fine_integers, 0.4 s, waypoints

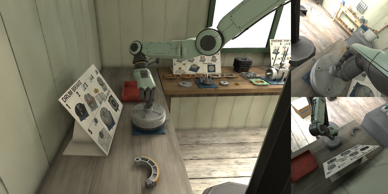R 487 -328 134, 1 0 -100, 4 100 0, 10, tips 20 36 148, 21 76 150, 8 55 76, -14 52 67. Camera 729 441 575, -25 -85 -45, -96 29 0
48671,-32772,13407,688,31339,1,981,1981,3644,14839,2064,7619,14996,845,5452,7591,-1368,5210,6699

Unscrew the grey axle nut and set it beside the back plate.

48662,-32803,13461,-10042,29760,30,0,2189,5999,14083,2468,5146,14111,842,5413,7613,-1366,5214,6691
